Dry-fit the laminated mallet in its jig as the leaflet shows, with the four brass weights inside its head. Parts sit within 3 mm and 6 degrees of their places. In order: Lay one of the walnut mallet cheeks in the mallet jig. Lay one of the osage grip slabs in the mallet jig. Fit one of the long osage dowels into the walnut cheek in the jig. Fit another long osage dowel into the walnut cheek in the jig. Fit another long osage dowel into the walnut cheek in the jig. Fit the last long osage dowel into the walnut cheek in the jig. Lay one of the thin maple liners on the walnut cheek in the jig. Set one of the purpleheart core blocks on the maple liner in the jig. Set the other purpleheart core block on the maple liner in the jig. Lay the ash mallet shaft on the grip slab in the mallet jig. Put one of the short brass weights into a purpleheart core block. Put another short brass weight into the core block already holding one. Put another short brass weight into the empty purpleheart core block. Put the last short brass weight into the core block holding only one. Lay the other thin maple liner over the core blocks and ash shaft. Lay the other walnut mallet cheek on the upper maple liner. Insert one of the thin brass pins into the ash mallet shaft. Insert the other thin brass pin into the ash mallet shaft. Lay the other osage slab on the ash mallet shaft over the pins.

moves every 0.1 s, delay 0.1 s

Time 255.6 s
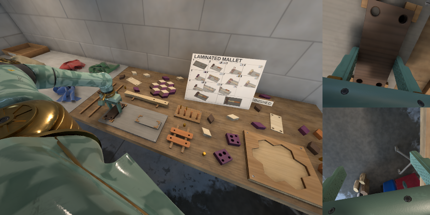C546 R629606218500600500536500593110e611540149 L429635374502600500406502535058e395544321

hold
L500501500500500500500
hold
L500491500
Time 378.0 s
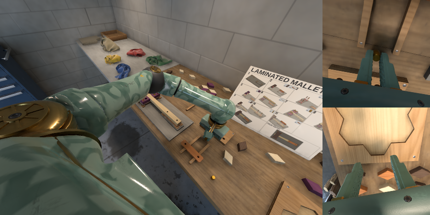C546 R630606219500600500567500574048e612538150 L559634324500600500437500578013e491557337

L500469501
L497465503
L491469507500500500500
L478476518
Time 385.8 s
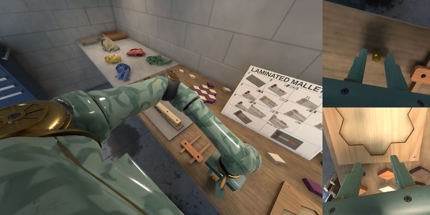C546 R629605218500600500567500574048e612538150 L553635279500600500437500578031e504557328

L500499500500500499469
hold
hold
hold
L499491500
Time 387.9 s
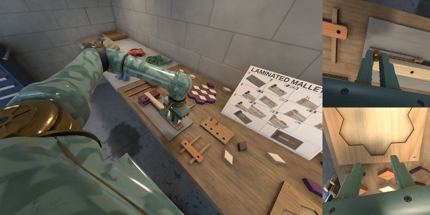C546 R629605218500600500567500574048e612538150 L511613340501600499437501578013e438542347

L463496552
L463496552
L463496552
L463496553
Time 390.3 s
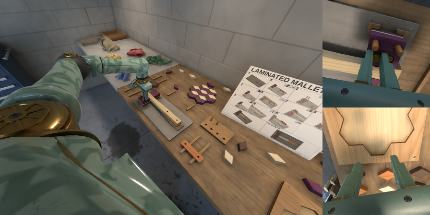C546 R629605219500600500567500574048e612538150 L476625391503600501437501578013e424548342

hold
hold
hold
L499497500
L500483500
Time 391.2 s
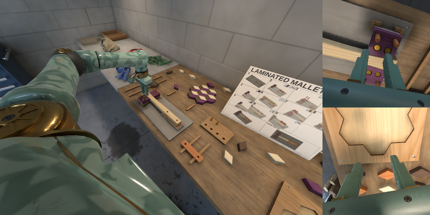C546 R630606219500600500567500574048e612538150 L476614390503600501428502569026e422544341

L502497487500467501500
L502500487500465501500
L502501488499464501500
L502502488499463500500
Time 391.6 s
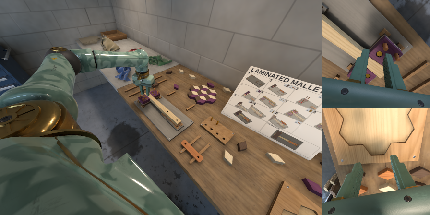C546 R630606219500600500567500574048e612538150 L477613384501600501403501524026e420543341

L502503487499464500500
L502505487499464500500
L502506488499467500500
L501504492500480501500
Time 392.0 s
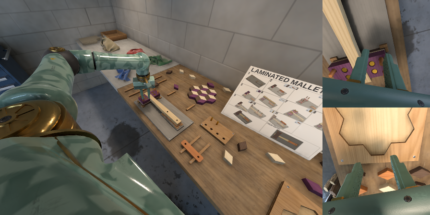C546 R630606219500600500567500574048e612538150 L478615379501600500404501472026e419543340

L500501497500493500500
L500499499500499500500
hold
hold
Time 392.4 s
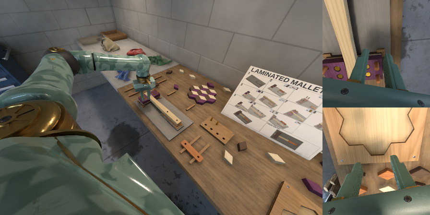C546 R630606219500600500567500574048e612538150 L478616378500600500406500466026e419543340

L500500500
B500500496
B501500490
B502499482
B503499474
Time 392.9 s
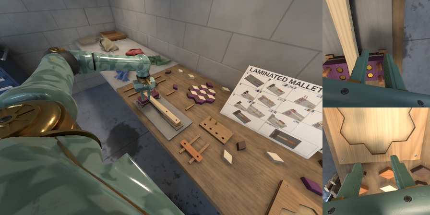C546 R630606219500600500567500574048e612538149 L478616378500600500406500466026e420543341

B504498467
B504498461
B505498454
B506498448
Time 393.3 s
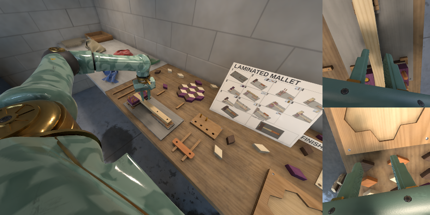C546 R630606219500600500567500574048e611538148 L478616378500600500406500466026e421543341

B506497442
B506497437
B507497432
B508496427
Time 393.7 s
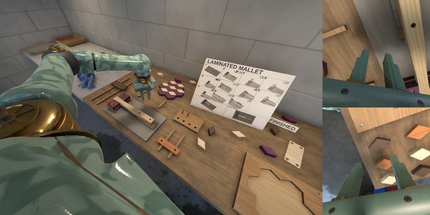C546 R630606219500600500567500574048e610538147 L478616378500600500406500466026e423543342

B508496424
B508496422
B509496420
B509496418
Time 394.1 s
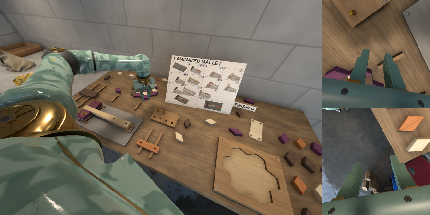C546 R629606219500600500567500574048e612538150 L478616378500600500406500466026e419543340

B509496416
B509496416
B509496417
B508496418
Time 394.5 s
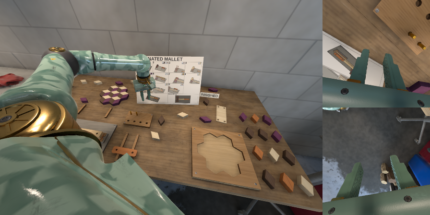C546 R630606219500600500567500574048e610538146 L478616378500600500406500466026e423543342

B508496420
B508496422
B508496425
B508496429
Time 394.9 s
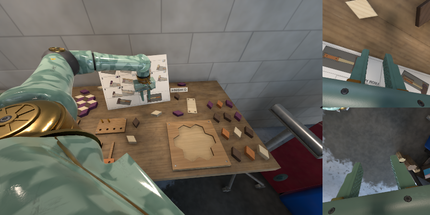C546 R630606219500600500567500574048e610538147 L478616378500600500406500466026e423543342

B507497433
B507497438
B506497444
B505498450
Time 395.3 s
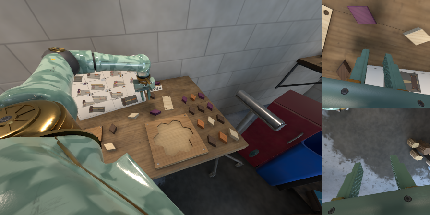C546 R630606219500600500567500574048e611538148 L478616378500600500406500466026e422543341

B505498456
B504498462
B503499469
B503499477
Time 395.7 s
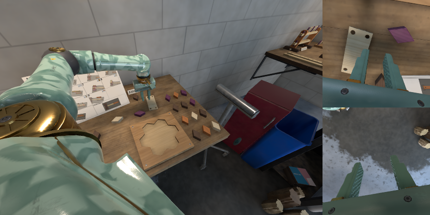C546 R629606219500600500567500574048e611538149 L478616378500600500406500466026e420543341

B502499484
B501500492
hold
hold
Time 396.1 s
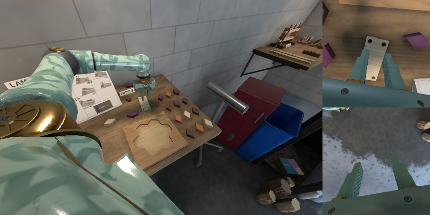C546 R629606219500600500567500574048e612538150 L478616378500600500406500466026e419543340

hold
hold
L495495512500500500540
L490492526500500500540
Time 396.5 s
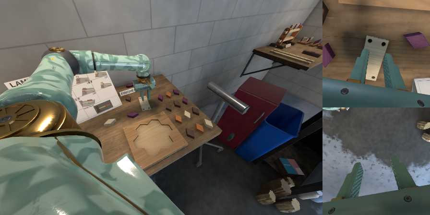C546 R630606219500600500567500574048e612538150 L477616379500600500406500466026e419543340

L486495536500499500540
L484501540500499500514
L484507541
L485511538
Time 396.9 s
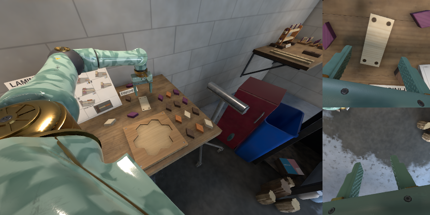C546 R630606219500600500567500574048e612538150 L472614395500600499406500465080e426544343

L490514526
L495516514
L497511506
hold
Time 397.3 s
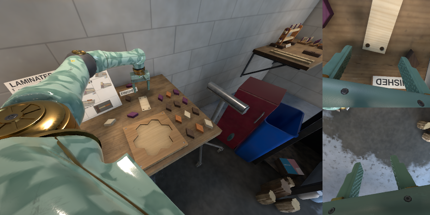C546 R630606219500600500567500574048e612538150 L468621405500600499406500465080e432548345

hold
hold
L501511496500499500500
L502524493
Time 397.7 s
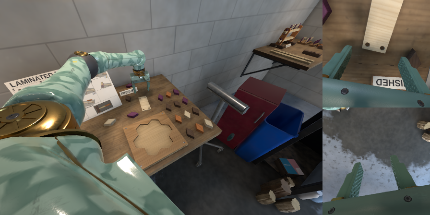C546 R630606219500600500567500574048e612538150 L468621405500600500406500465080e432548345

L502531492
L502531492501499500500
L501527494
L500520497
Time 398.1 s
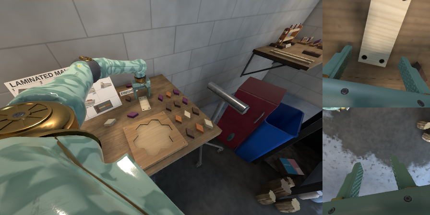C546 R630606219500600500567500574048e612538150 L469635401500600500407500464080e433554344

L500510499
hold
hold
L500501499500500500460
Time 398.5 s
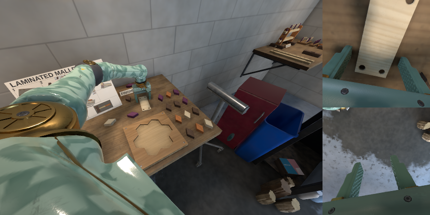C546 R630606219500600500567500574048e612538150 L469638401500600500407501463080e434555344

L500501499500500500460
L499501500500500500460
L498501500500500500490
L498498500500500501490
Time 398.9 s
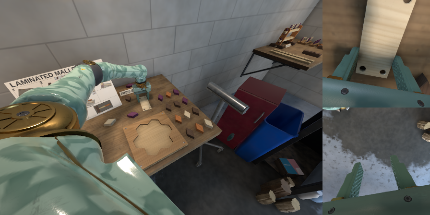C546 R630606219500600500567500574048e612538150 L469639401501600501407501463057e433555344

L499485500500500501490
L500471500e491483500
L499466499
L497469496499502500500
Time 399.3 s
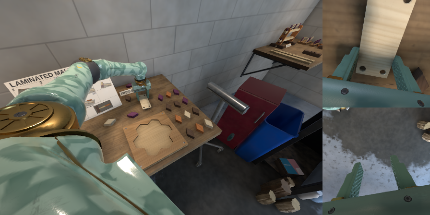C546 R630606219500600500567500574048e612538150 L469631401500600501407501464057e430550344

L489473489499505500500
L480476480500508500500
L472479472500511500500
L468482467499514500500
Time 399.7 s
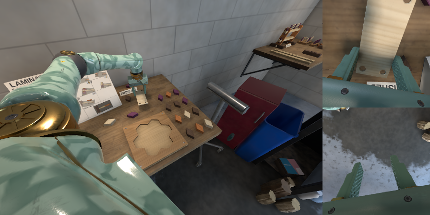C546 R630606219500600500567500574048e612538150 L463619395500600501404501472057e416544338

L467485466499515500500
L467486466499515500500
L466486465499515500500
L465486465499515500500
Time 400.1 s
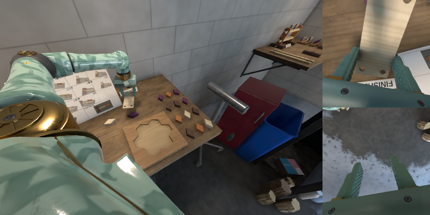C546 R630606219500600500567500574048e612538150 L449613380500600501400501494057e399541325

L466488466499514500500
L468492468499513500500e473500465
L475498474499510500500e480501470
L482504481499507500500
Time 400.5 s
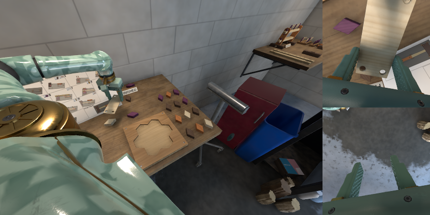C546 R630606219500600500567500574048e612538150 L435609367501600502401501514057e387541310

L490504490
L497501497
hold
hold
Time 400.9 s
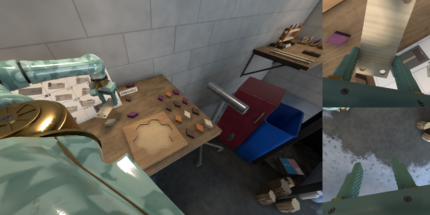C546 R630606219500600500567500574048e612538150 L431610363501600501402501518057e386540308

B498501502
B493503509
B486505519
B478508529
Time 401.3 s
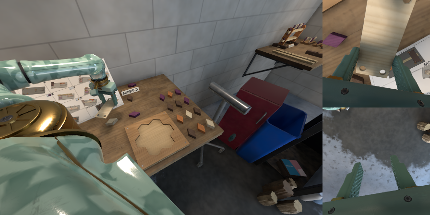C546 R629606219500600500567500574048e611538150 L431610363500600501402500518057e385540307

B470511537
L498500499 B463513546
B458515553
B453516559
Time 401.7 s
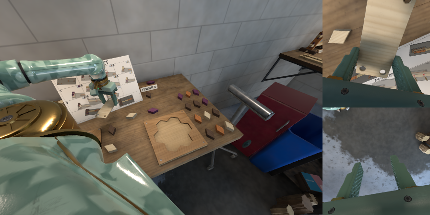C546 R629606219500600500567500574048e612538150 L431610363501600501402500518057e385540308

B450517564
B447518567
B445518569
B445518570
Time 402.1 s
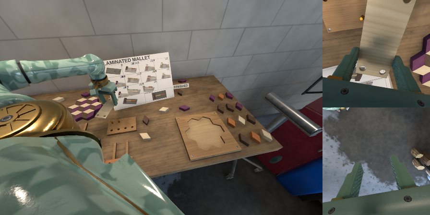C546 R630606218500600500567500574048e612538150 L431610363501600501402501518057e386540307

B446518569
B448517566
B451516562
B455515557
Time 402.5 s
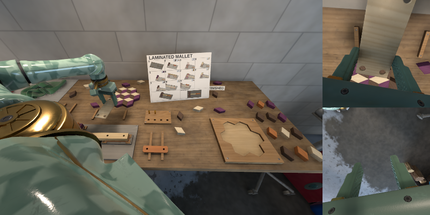C546 R630606219500600500567500574048e612538150 L431610363501600501402501518057e386540308

B461514549
B467512541
L501499500500500501500 B474510533
L501499500 B481507525
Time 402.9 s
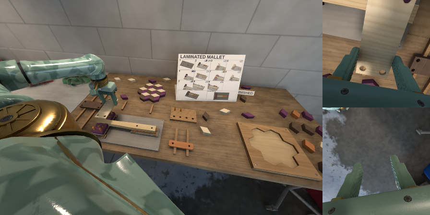C546 R630606219500600500567500574048e612538150 L431610363501600501402501518057e386540308

B489504515
hold
hold
L505505498500501500500 B500500500
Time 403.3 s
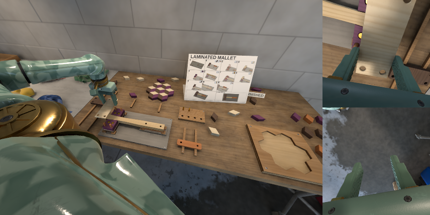C546 R630606219500600500567500574048e612538150 L431610363500600501402500518057e386540308

L506511495500502500500
L506513493500502500500
L508513494500502500500
L509513495500502500500
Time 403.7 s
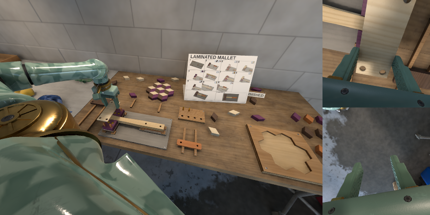C546 R630606219500600500567500574048e612538150 L434615361500600501402500521057e387540309

L507514495500502500500
L504515496
L501515498
L500515499
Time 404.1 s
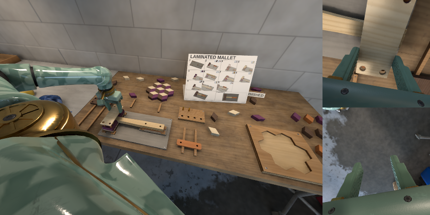C546 R630606219500600500567500574048e612538150 L436622359500600501403500523057e388540312

L499513499
L499508499
hold
L500500500
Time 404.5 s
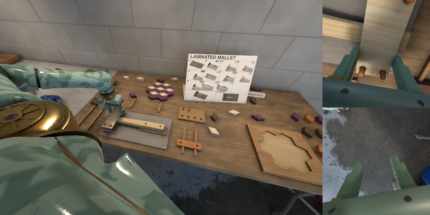C546 R630606219500600500567500574048e612538150 L436625359500600501403500523057e388541313

hold
L500500500500500500517
hold
hold
hold
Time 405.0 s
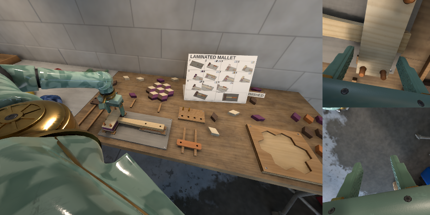C546 R630606219500600500567500574048e612538150 L436626359500600501403500523074e388541313

L500497500
L500484500
L499472501e494500491
L497470502500497500500e495501491
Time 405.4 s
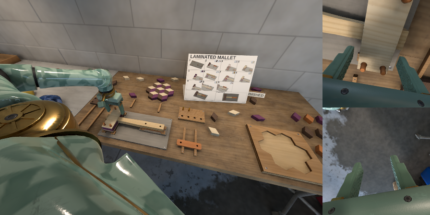C546 R630606219500600500567500574048e612538150 L436621359500600501403500523074e388540312

L493474505500491500500
L484484514499482500500
L476492522500473500500
L473498524500469500500
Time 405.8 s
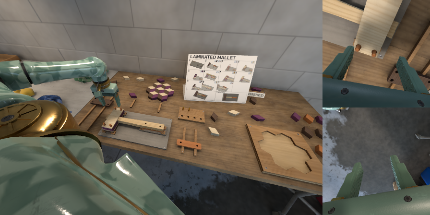C546 R630606219500600500567500574048e612538150 L430612365500600501400500497074e386540309

L473501522500468500500
L475502521500467501500e504502507
L476503521500467501500e504504507
L476503521501468501500
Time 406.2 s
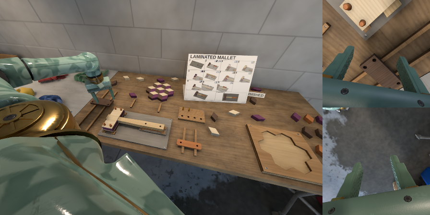C546 R630606219500600500567500574048e612538150 L419613375500600500413500450074e388540312

L475503521501467501500
L475504521501467500500
L475504522501468500500
L474507523501468501500
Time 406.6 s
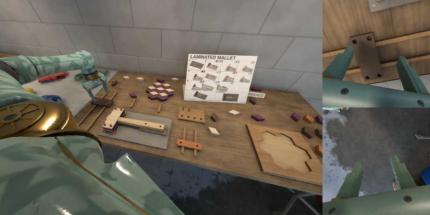C546 R630606219500600500567500574048e612538150 L408614384501600500448500415074e391540316

L474510523501469501500
L480515517501477501500
L488517510501486500500
L495511504
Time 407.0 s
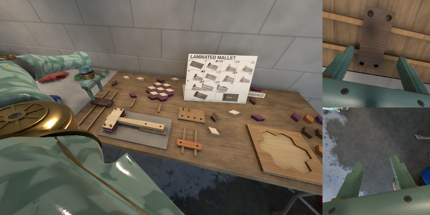C546 R630606219500600500567500574048e612538150 L400620391500600500479500402074e396542322

L498503501500499501500
L500500500500500501500
hold
L500501500500500500506
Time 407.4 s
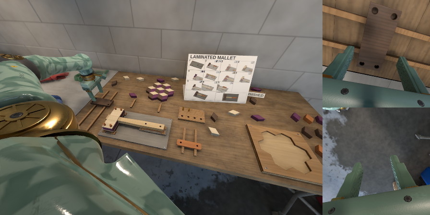C546 R630606219500600500567500574048e612538150 L399622392500600500483500402074e397542324

L499509500
L499519500501501499500
L500525501
L500525501
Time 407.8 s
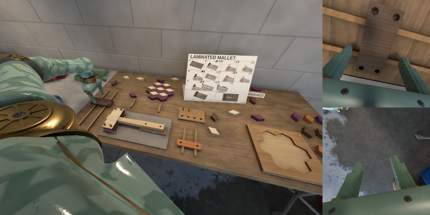C546 R630606219500600500567500574048e612538150 L399627392501600500482501402080e399543325

L500521501
L500515500
L500508500
hold
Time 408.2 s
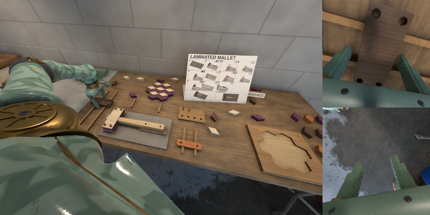C546 R630606219500600500567500574048e612538150 L399636393501600501482501402080e403546329

hold
hold
L500499500500500500460
L500500500500500500460
L500500500500500500460
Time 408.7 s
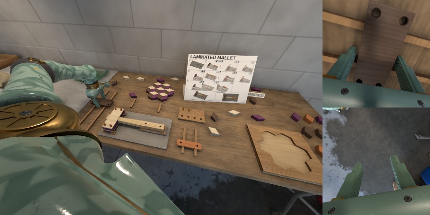C546 R630606219500600500567500574048e612538150 L399636393501600501482501402058e403546329

L500500499500500500490
L500492499500500500490
L500478500500500500490
L501469498500503500500
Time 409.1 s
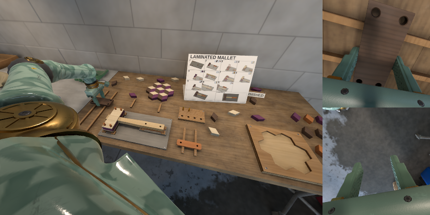C546 R630606219500600500567500574048e612538150 L399632393500600501482501402058e401545327

L504469494500507500500
L511472487500514500500
L519473479499523499500e478494476
L524474473499530499500e479497474
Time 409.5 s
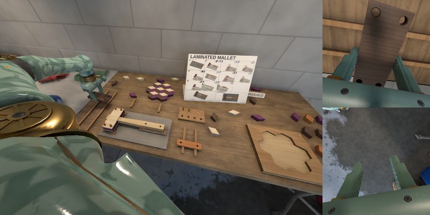C546 R630606219500600500567500574048e612538150 L404619387501600501461501408058e393541319

L526476470499532500500
L527481469499533500500
L528486470499534499500
L528489470499534499500
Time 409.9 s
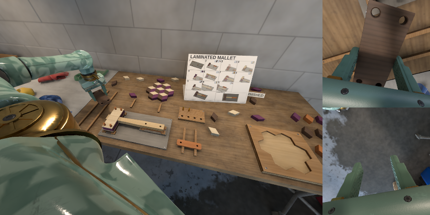C546 R630606219500600500567500574048e612538150 L415610375500600502422501437058e386539309

L528490468499534500500
L529490467499534500500e494501488
L529490467498534500500e495503490
L531492466498533500500e497501494
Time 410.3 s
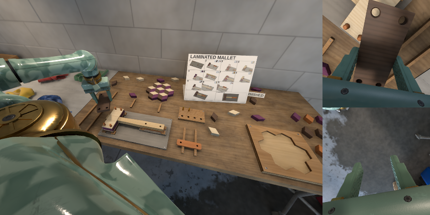C546 R630606219500600500567500574048e612538150 L427605361500600501401500483058e383539303

L532497465499532499500e498501495
L526505470499525499500
L515515483499514500500
L506516493
